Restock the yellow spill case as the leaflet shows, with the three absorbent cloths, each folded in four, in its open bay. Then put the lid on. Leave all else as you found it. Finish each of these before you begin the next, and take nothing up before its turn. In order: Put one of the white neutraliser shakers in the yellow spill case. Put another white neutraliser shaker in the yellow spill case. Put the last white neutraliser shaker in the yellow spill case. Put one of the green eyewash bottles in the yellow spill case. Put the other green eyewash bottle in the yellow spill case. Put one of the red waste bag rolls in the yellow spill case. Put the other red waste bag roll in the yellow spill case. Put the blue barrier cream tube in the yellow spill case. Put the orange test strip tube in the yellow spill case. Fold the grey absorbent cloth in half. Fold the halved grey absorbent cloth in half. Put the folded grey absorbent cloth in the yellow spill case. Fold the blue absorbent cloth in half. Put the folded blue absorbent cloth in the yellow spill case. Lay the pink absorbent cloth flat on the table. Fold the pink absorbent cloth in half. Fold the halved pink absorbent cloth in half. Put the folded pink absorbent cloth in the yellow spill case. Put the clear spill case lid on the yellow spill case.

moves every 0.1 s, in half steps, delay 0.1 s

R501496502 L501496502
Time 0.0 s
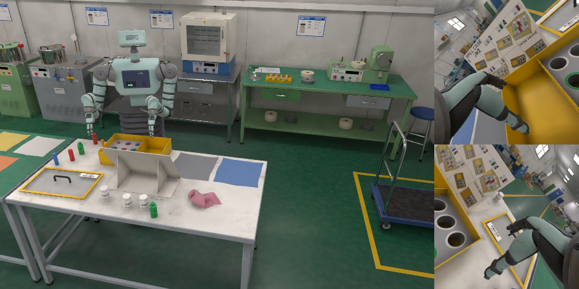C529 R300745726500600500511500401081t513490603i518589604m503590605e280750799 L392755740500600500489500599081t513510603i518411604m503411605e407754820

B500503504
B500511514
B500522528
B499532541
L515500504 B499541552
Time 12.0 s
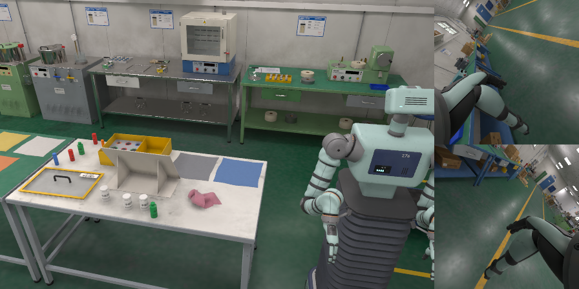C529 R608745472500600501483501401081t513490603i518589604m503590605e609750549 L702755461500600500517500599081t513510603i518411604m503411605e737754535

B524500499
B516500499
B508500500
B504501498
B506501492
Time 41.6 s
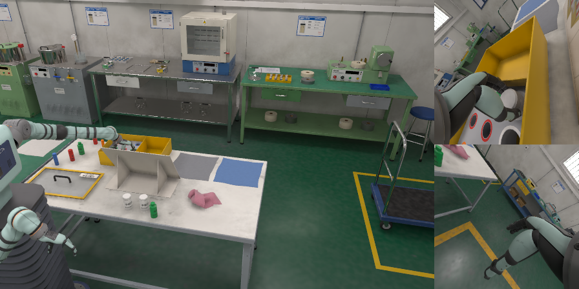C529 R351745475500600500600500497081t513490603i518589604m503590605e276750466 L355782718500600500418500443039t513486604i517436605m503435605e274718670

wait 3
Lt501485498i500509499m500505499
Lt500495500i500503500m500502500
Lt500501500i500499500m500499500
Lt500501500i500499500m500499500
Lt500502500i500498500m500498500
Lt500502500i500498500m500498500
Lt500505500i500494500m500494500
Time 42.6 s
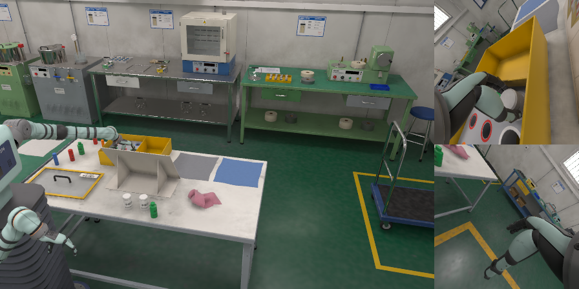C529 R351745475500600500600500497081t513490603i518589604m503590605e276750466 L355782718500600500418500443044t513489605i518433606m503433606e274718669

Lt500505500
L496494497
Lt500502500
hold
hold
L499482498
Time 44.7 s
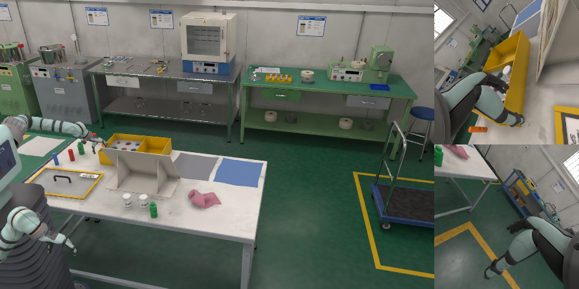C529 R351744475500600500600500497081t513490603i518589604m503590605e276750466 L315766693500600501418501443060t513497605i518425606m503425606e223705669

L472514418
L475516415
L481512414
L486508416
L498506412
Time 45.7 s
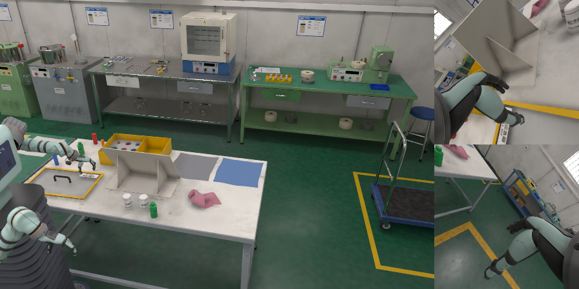C529 R351744475500600500600500497081t513490603i518589604m503590605e276750466 L313771647500600500418500443060t513497605i518425606m503425606e223730652

L549496445500510500500
L560496449499512498500
L568494452499512498500
L573494454498512501500e586530490
L578494454498512501500
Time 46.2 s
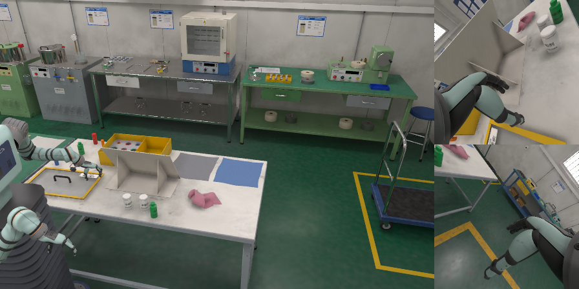C529 R351744475500600500600500497081t513490603i518589604m503590605e276750466 L330771632500600500413500451060t513497605i518425606m503425606e244742648

L580492455499512498500
L579492456499512498500
L577494456500512500500
L578496454500510500500
L581498452e586502472
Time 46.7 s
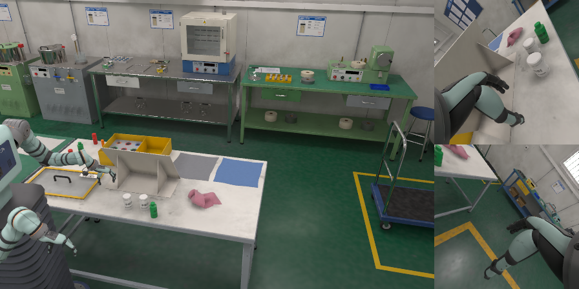C529 R351745475500600500600500497081t513490603i518589604m503590605e276750466 L352770620500600500408500461060t513497605i518425606m503425606e269746641

L585500450499502498500
L586504448
L574510456
L555514467
L529526482
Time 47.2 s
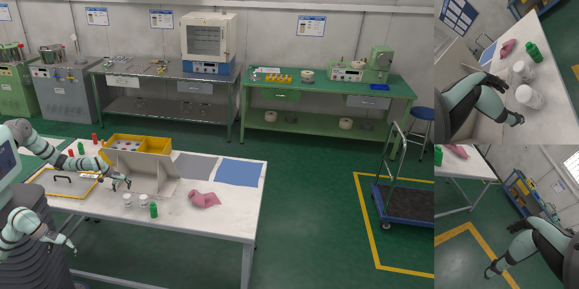C529 R352745475500600500600500497081t513490603i518589604m503590605e276750466 L375772607499600500407499463060t513497605i518425606m503425606e290745631

L506538495
L498538501
L496532502
L498518501
L498504501
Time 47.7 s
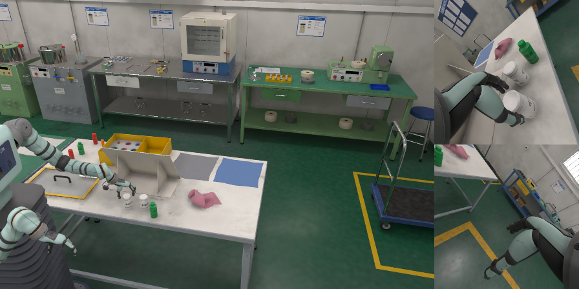C529 R351744475500600500600500497081t513490603i518589604m503590605e276750466 L378782605500600500407500463060t513497605i518425606m503425606e289745631

hold
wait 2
L498498501
hold
L498500501t500494500i500503500m500502500
Lt500498500i500501500
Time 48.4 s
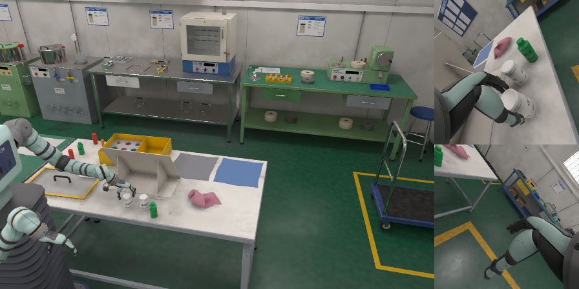C529 R351745475500600500600500497081t513490603i518589604m503590605e276750466 L378782605500600500407500463060t513497605i518425606m503425606e289745631

Lt500496500i500504500m500505500
L497498499t500496500i500504500m500505500
Lm500505500
Lt500496500i500504500m500505500
Lt500496500i500505500m500505500
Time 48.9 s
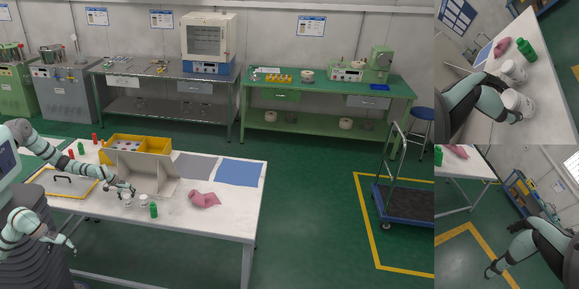C529 R351745475500600500600500497081t513490603i518589604m503590605e276750466 L378783605500600500407500463048t513491605i518430606m503431606e289745631

Lt500496500m500505500
Lt500496500i500505500m500503500
Lt500501500i500505500m500500499
Lt500498499i500502499m500502499
Lt500490499i500506499m500504499
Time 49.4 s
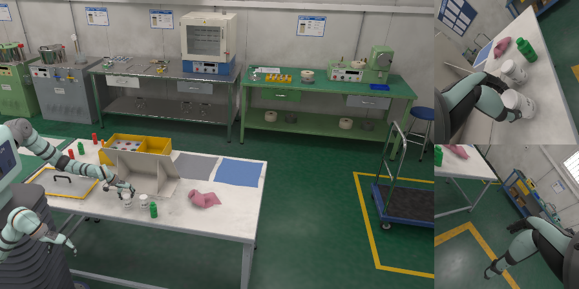C529 R351745475500600500600500497081t513490603i518589604m503590605e276750466 L378783605500600500407500463042t513489605i518435606m503434605e289745631

Lt501481497i500509498m500507499
Lt501480496i500511498
Lt502480496i499513498m501508498
Lt501484497i499511498
Lt501487498i499509499m501507499
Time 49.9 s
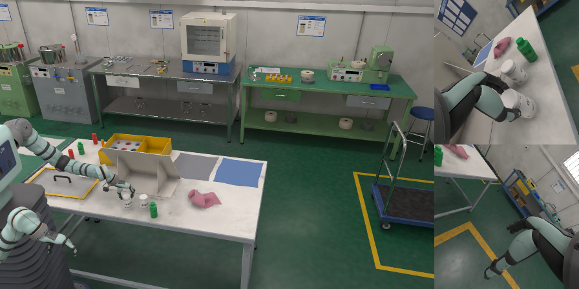C529 R351745475500600500600500497081t513490603i518589604m503590605e276750466 L378783605500600500407500463039t513487604i518435605m503435605e289745631

hold
hold
hold
L498498501
L499498503
hold
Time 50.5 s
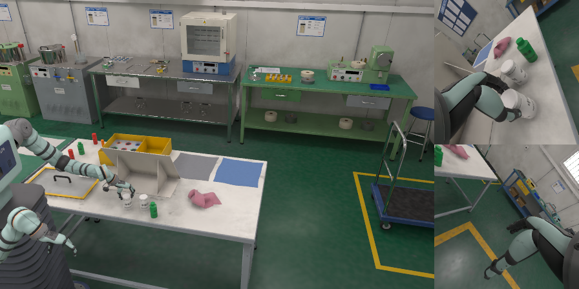C529 R351745475500600500600500497081t513490603i518589604m503590605e276750466 L378783605500600500407500463039t513487604i518435605m503436606e289745631

hold
hold
L498482501e504496505
L498468501e505494506
L496466502
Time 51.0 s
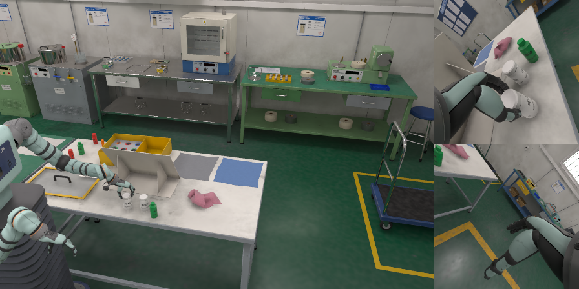C529 R351745475500600500600500497081t513490603i518589604m503590605e276750466 L378780606500600500407500463039t513487604i518435605m503436606e290744632

L489470505
L470478517t500484497i499510498m500507498
L448488530t501482497i499511498m500508498
L430494543t501480496i499513497
L416494551
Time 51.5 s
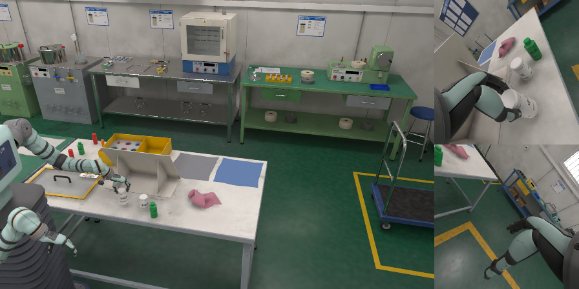C529 R351745475500600500600500497081t513490603i518589604m503590605e276750466 L367776612500600500407500463039t513487604i518436605m503436606e280746637

L411494554e414494552
L412496551i499512498e412484553
L417496549e415480545
L421496544e419476539
L422496540e417472535
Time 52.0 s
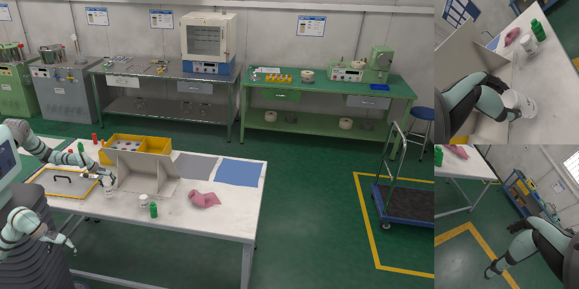C529 R351745475500600500600500497081t513490603i518589604m503590605e276750466 L344775626501600499407500463039t513487604i517436605m503436606e255742650

L420496541e414464534
L421496543e413456531
L422496542e415450527
L427494542e423446524
L437494544e431444522
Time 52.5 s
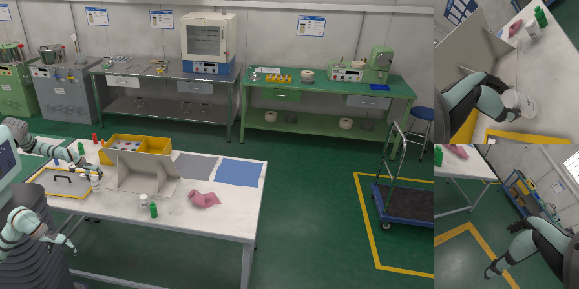C529 R351745475500600500600500497081t513490603i518589604m503590605e276750466 L322775637500600499407500463039t513487604i517436605m503436606e232729658

L447492547e442442521
L456492552e451440519
L463486562e459434522
L468478571e467428525
L476472576t500480496i500512498m501509497e475426526
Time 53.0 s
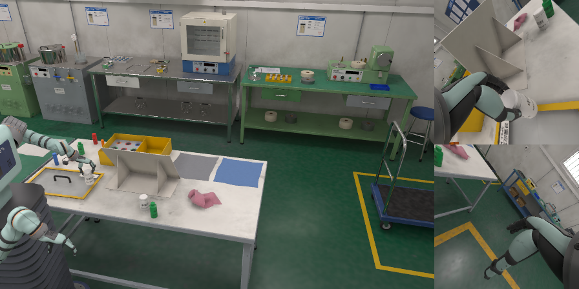C529 R351745475500600500600500497081t513490603i518589604m503590605e276750466 L310772654500600499407500463039t513487604i517436605m503436606e218711664

L483468579e487426524
L493466579e501428526
L502464574e509436524
L510456571e510452517
L513452569e503476507
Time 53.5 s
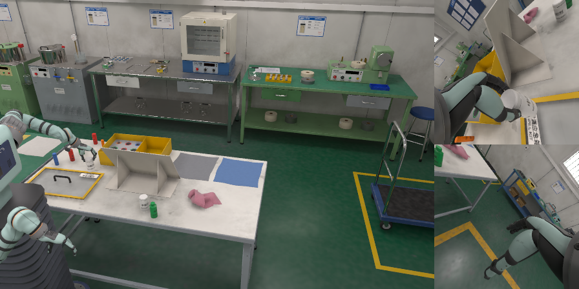C529 R351744475500600500600500497081t513490603i518589604m503590605e276750466 L309762675500600499407500463039t512487604i518436605m503436605e218692671

L515450568e505500502
L517450567e504514500
L517460567502498499500e511528499
L519472566502496499500e519532502
L528482567502488499500e534522510
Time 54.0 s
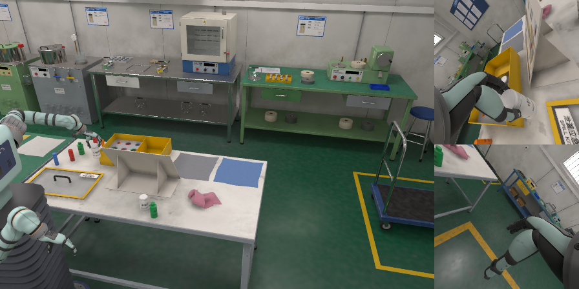C529 R351744475500600500600500497081t513490603i518589604m503590605e276750466 L314752695500600499408500462039t512487604i518436605m503436605e221696671

L538488566502482499500e547506520
L547490566503480501500e560498524
L554494563503480501500e569502523
L561494557502480499500
L560498551502484499500
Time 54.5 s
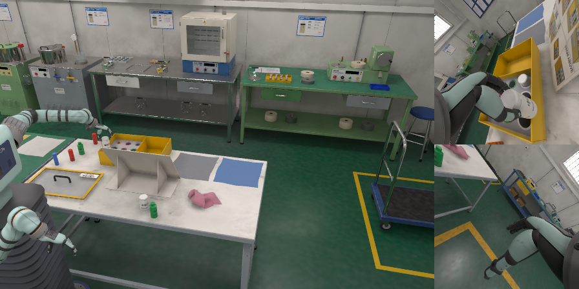C529 R351744475500600500600500497081t513490603i518589604m503590605e276750466 L327751713500600499416500446039t512487604i518436605m503436605e238697677

L553514541503490501500
L543532530
L524546517
L506552504
L498546496
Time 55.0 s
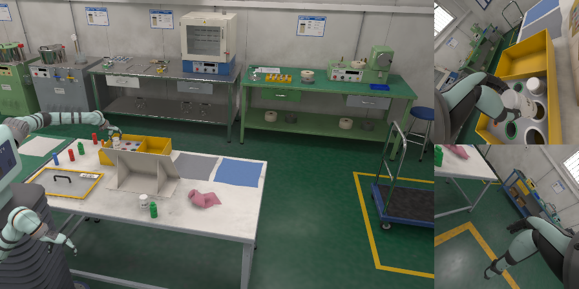C529 R351744475500600500600500497081t513490603i518589604m503590605e276750466 L337761721500600500418500442039t512487604i518436605m503436605e252704678

L498534496
L498516496
hold
Lt502480496
hold
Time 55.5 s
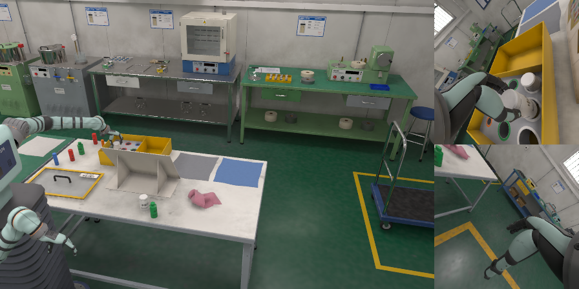C529 R351744475500600500600500497081t513490603i518589604m503590605e276750466 L337766721500600500418500442039t512487604i518436605m503436605e253707676

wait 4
L498494496
hold
hold
hold
L497498499
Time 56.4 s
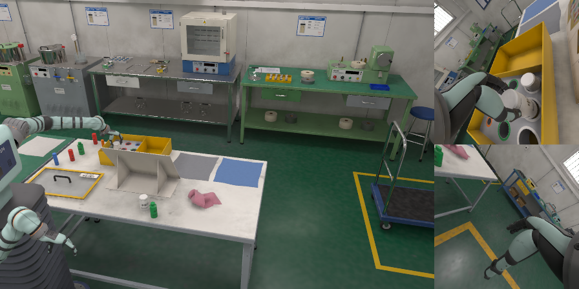C529 R351744475500600500600500497081t513490603i518589604m503590605e276750466 L337766721500600500418500442039t513487604i518436605m503436605e253707676

L499500498
L501504497
L499506498
L499506498
L499506498
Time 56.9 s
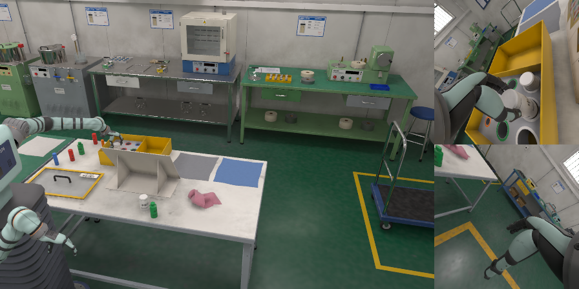C529 R351744475500600500600500497081t513490603i518589604m503590605e276750466 L337768721500600500418500442039t513487604i518436605m503436605e253708676

L499506498
L496506497
L496506497
L499506498
L499506498
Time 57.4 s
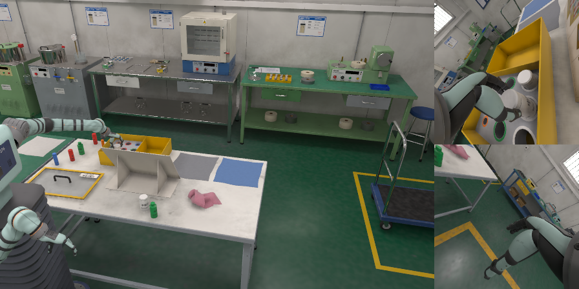C529 R351744475500600500600500497081t513490603i518589604m503590605e276750466 L337771721500600500418500442039t513487604i518436605m503436605e254710675

L499506498
L499506498
L498506496
L496506497
L497506499
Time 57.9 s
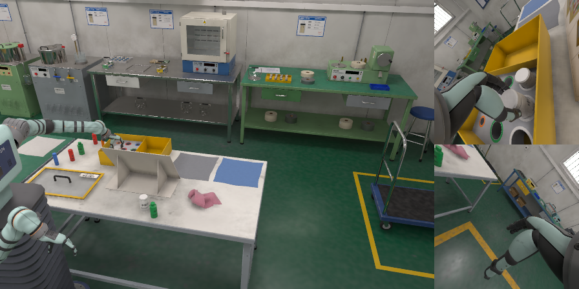C529 R351744475500600500600500497081t513490603i518589604m503590605e276750466 L337774721500600500418500442039t513487604i518436605m503436605e255712674

L497506499
L498506496
L499506498
L499506498
L499506498
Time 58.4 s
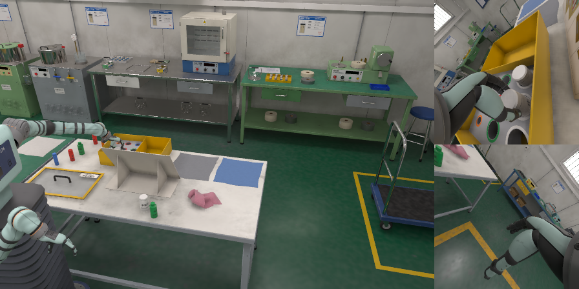C529 R351744475500600500600500497081t513490603i518589604m503590605e276750466 L337778721500600500418500442039t513487604i518436605m503436605e256713674

L496506497
L496506497
L499506498
L499506498
L499506498
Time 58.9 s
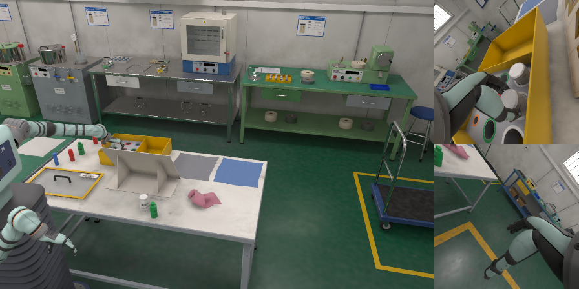C529 R351744475500600500600500497081t513490603i518589604m503590605e276750466 L337781721500600500418500442039t513487604i518436605m503436605e257715673

L499506498
L497504499
L496502497
hold
L499496498
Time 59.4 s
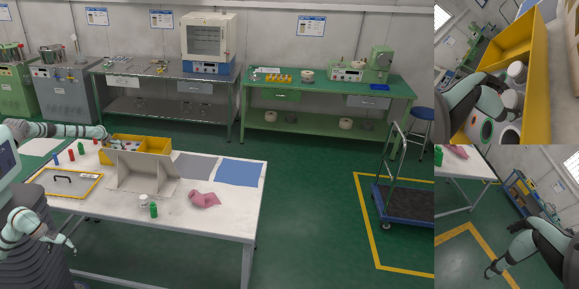C529 R351744475500600500600500497081t513490603i518589604m503590605e276750466 L337782721500600501418501442039t513487604i518436605m503436605e258716672

L497496499
hold
hold
hold
hold
L499498498t501483497i498510498m501508497
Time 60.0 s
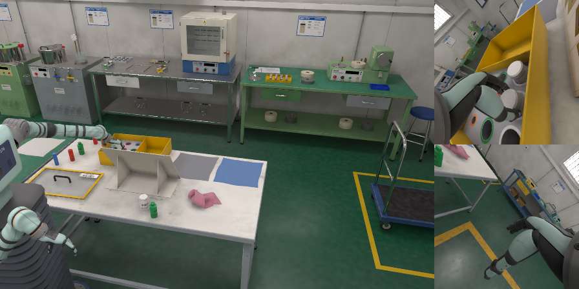C529 R351744475500600500600500497081t513490603i518589604m503590605e276750466 L337782721500600500418500442039t513487604i518436605m503436605e257716673

Lt500493499i499504499m501503499
Lt500501500i500499500m500499500
Lt500501500i501499500
Lt500501500i501498500m500498500
Lt500502500i500498500m500498500
Lt500504500i500495500m500495500
Lt500505500i500494500m500494500
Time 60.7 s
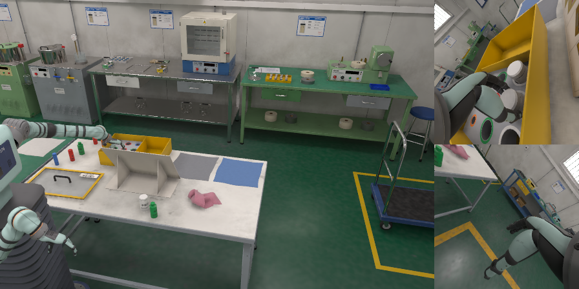C529 R351744475500600500600500497081t513490603i518589604m503590605e276750466 L337782721500600500418500442044t513490604i518433605m503433605e257716672

Lt500503500
Li499498500
hold
hold
L497482499
L497466499
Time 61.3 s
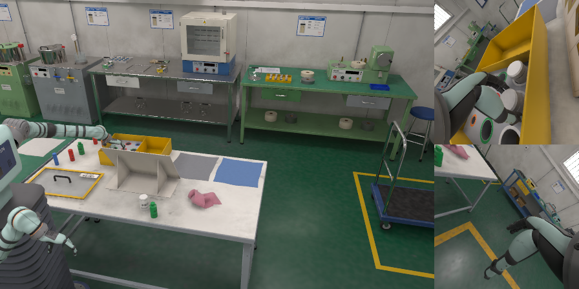C529 R351744475500600500600500497081t513490603i518589604m503590605e276750466 L337782721500600500418500442053t513494604i518428605m503428605e257715673

L498452496
L493444495t500502500i500497500m500497500
L471440485
L448444470i500498500
L439462456t500502500i500498500m500498500
